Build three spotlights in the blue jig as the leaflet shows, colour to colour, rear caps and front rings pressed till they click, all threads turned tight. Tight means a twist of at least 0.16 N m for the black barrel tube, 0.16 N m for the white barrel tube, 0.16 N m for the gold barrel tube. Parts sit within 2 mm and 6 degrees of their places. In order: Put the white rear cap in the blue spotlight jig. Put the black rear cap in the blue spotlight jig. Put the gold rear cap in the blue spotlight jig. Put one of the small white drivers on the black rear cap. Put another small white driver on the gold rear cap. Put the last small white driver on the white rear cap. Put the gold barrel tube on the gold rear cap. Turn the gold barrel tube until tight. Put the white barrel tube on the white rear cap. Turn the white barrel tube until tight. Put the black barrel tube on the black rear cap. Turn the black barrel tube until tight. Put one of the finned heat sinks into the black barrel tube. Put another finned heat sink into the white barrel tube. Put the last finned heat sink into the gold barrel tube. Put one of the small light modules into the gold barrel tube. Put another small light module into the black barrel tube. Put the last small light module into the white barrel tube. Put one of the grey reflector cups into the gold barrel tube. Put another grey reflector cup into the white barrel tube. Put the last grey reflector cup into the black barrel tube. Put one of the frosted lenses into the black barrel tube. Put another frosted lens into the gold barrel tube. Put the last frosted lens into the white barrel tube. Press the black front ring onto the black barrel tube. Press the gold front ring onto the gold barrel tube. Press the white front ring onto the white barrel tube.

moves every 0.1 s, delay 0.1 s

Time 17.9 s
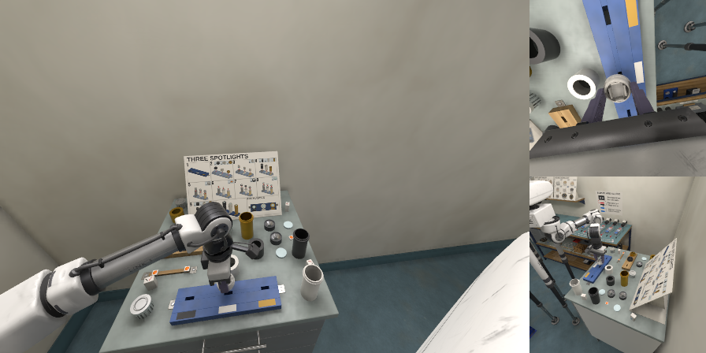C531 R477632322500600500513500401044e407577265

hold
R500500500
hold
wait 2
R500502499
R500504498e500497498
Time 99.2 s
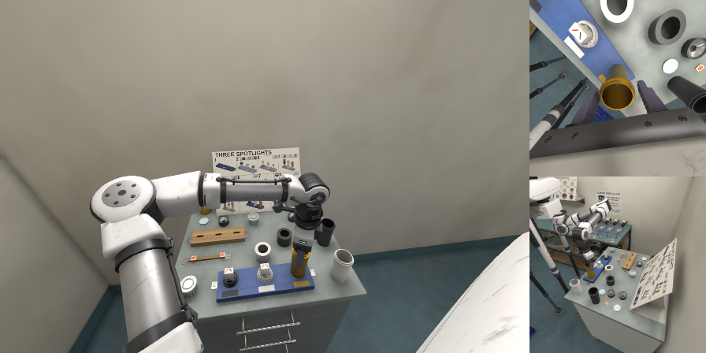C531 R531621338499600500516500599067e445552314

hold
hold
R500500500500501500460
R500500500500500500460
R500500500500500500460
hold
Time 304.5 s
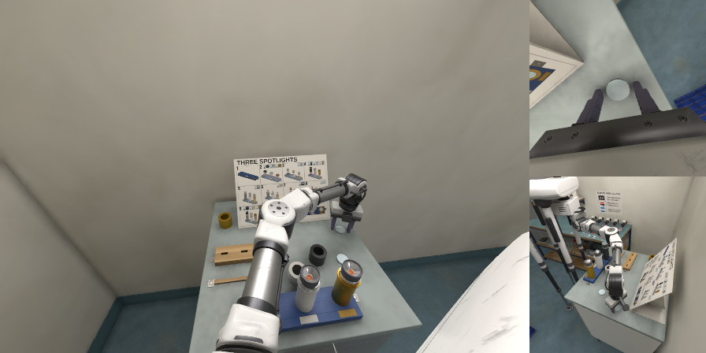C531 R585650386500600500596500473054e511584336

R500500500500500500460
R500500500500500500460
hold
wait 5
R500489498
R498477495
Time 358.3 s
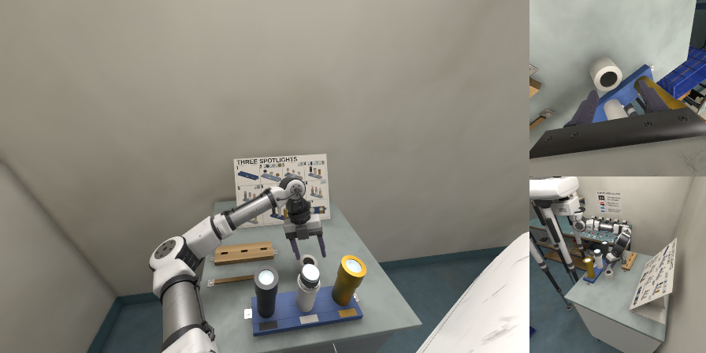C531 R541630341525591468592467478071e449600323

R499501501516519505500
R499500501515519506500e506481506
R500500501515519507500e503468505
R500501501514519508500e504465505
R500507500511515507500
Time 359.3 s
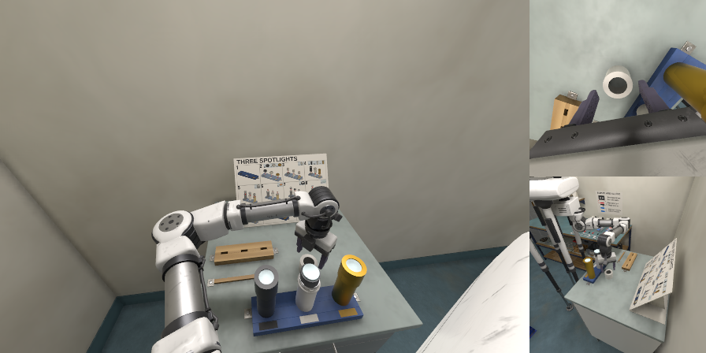C531 R541633342500600500570500429071e453585326

R500509500
R499519500
R499522500
R499521500
R500516500
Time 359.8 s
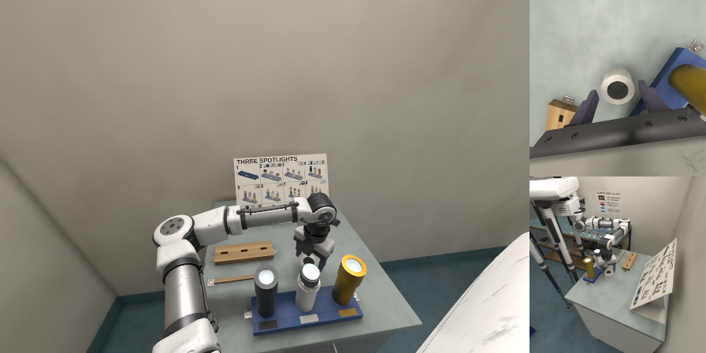C531 R541641342500600500570500429071e452590326

R500509500
R500504500
hold
hold
hold
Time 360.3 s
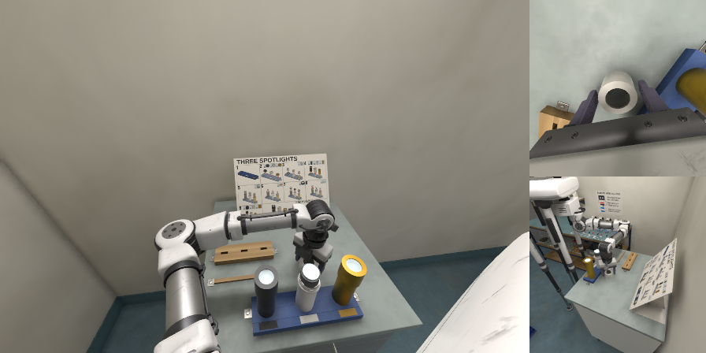C531 R541644342500600500570500429071e452592326

R500500500500500500460
R500500500500500500460
R500500500500500500460
R500500500500500500460
R500500500500500500490
R500500500500500500490
R500500500500500500490
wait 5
R500488500e501490501
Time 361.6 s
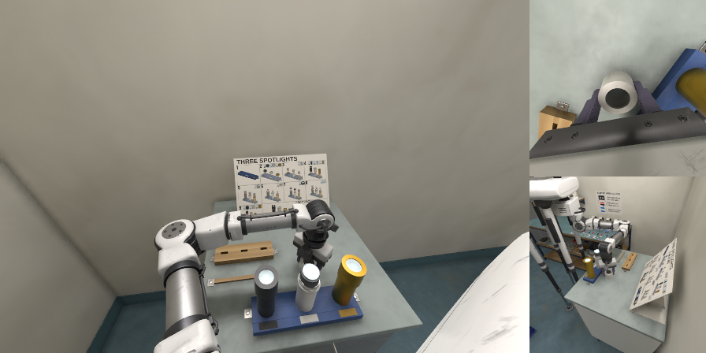C531 R541644342500600500570500429057e452592326

R500475500
R500465500
R500459500
R500454500e500464499
R500451499e501454497
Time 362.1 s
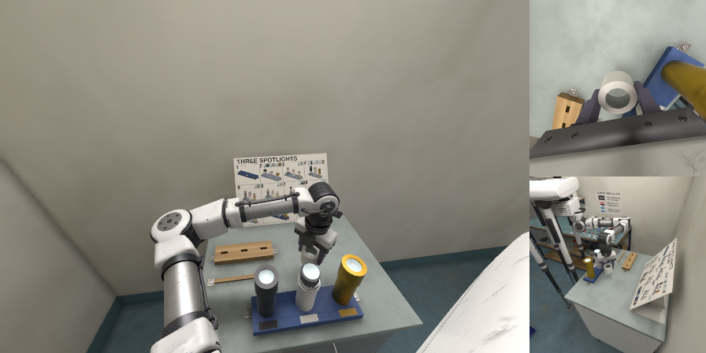C531 R541625342500600500570500429057e453579326

R499449495e500459495
R498451489500500499500e498458490
R494456481e493461486
R491462472e491472486
R488472464e487483486
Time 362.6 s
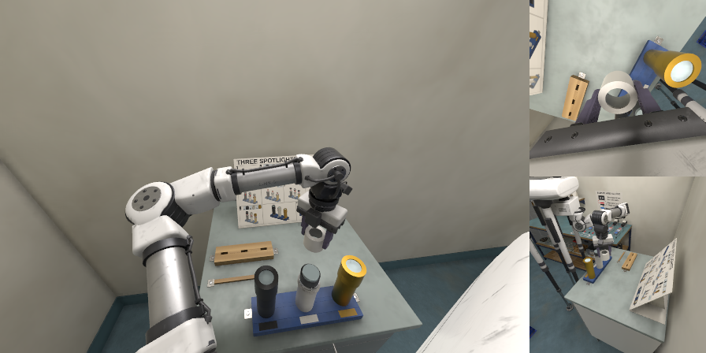C531 R539603336500600501570500429057e451562322

R487482460
R487492462
R489501468
R493510480
R497515491
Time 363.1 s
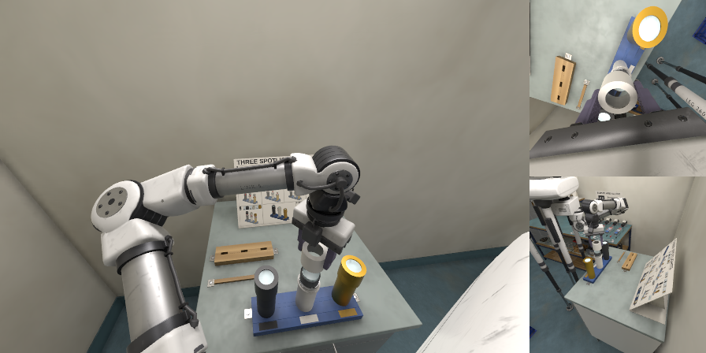C531 R532597317500600501570500429057e444556315

R499511497
hold
hold
hold
R501504500
R501508500
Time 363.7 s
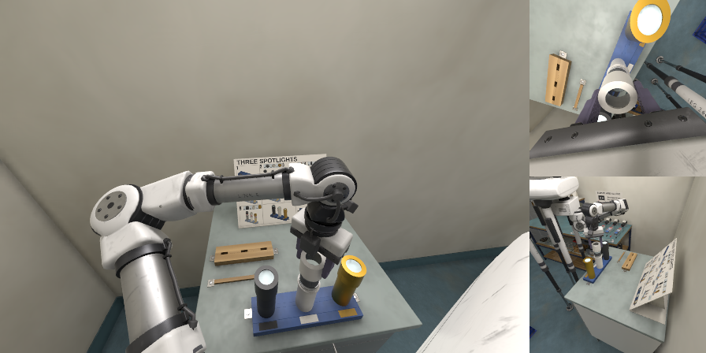C531 R532601315500600500570500429057e443558315

R501508500
R500507500
R500509500
R500512500
R500512500
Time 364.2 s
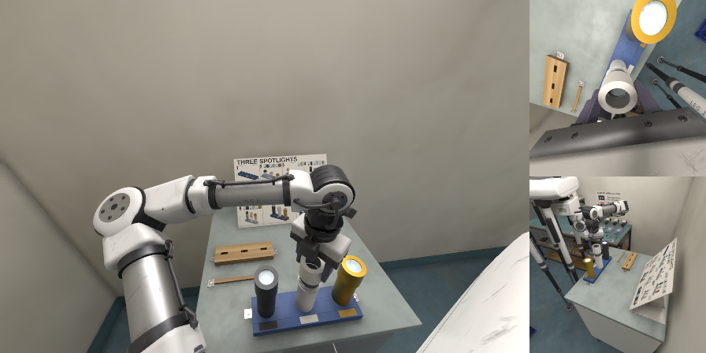C531 R532606315500600500570500429057e442561316

R500512500e499503500
R500511500e498501499
R500509500e500502500
R500507500
R500506500
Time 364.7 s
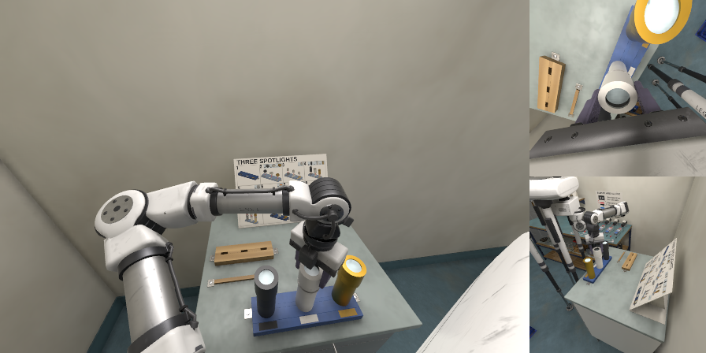C531 R532611315500600500570500429057e442563316

R500506500
R500507500
R500509500
R500511501
R500511501
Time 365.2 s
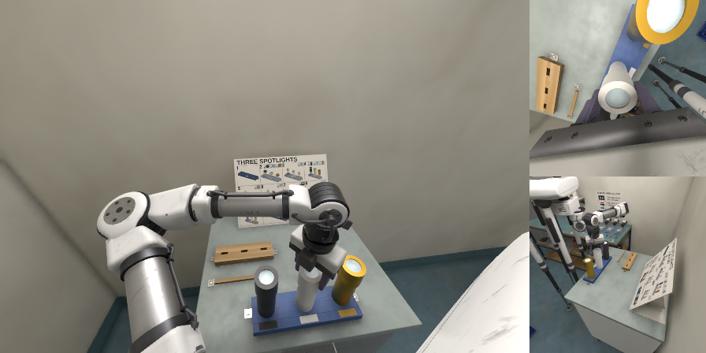C530 R532613316500600500570500429057e442564317

R500509501
R500504500
R500499500
R500498500
hold
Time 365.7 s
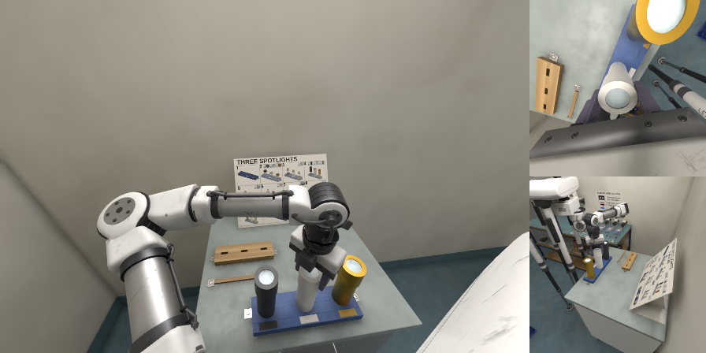C531 R532613315501600500570500429057e442564316

hold
R500500500500500500500
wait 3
R500500500500500500515
hold
hold
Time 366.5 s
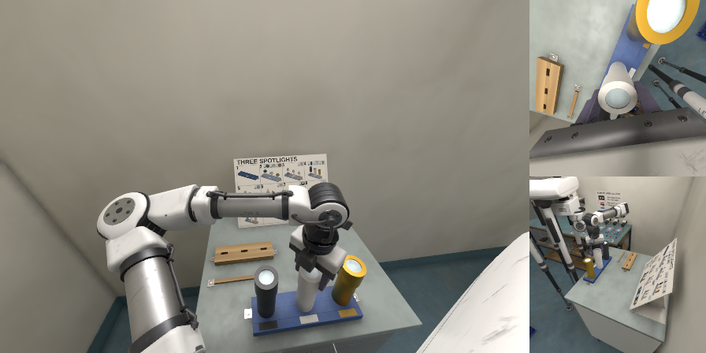C531 R532613315501600501570500429057e442564316

hold
hold
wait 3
R500489500500500501518
R500477500
R500468500499500500500
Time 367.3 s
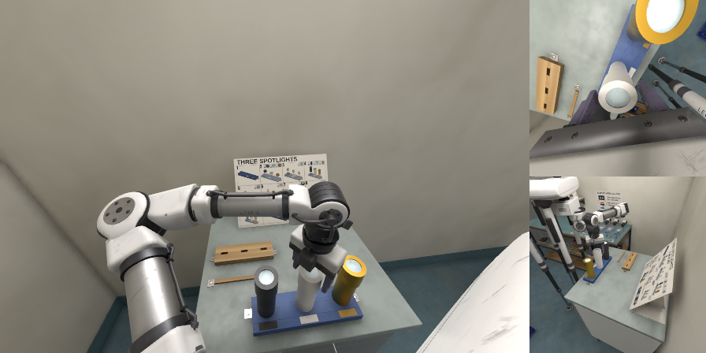C531 R532610315500600501570501429072e443562316

R500463502
R499461507
R498461512
R497465518e504485496
R497471520
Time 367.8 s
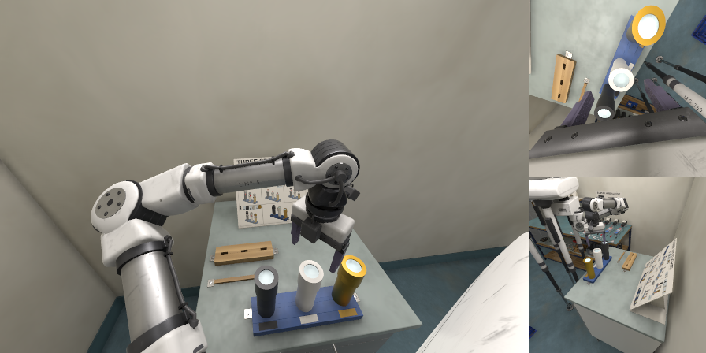C531 R532592319500600500570500429090e444556315

R498480518
R499488513
R499495507
hold
hold
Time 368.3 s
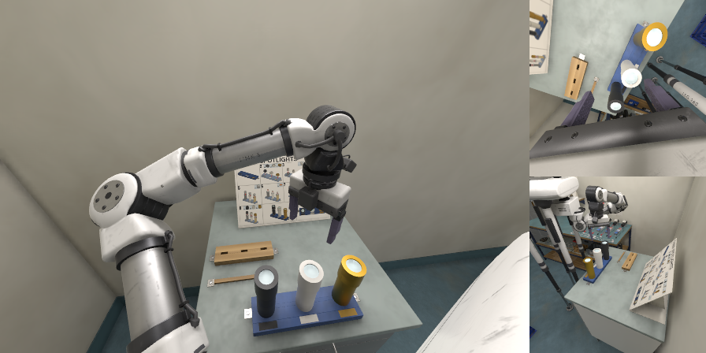C531 R531582326500600500570500429090e446552314

hold
hold
hold
hold
hold
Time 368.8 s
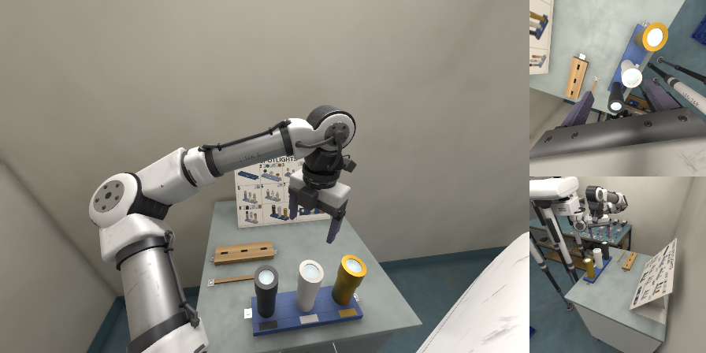C531 R531582327500600500570500429090e446552314

hold
hold
hold
hold
hold
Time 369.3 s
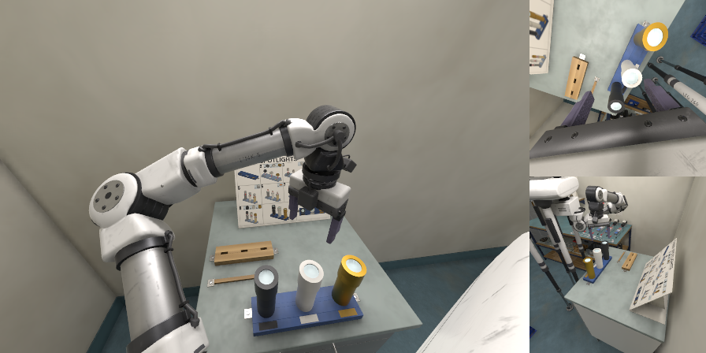C531 R531582327500600500570500429090e446552314

done
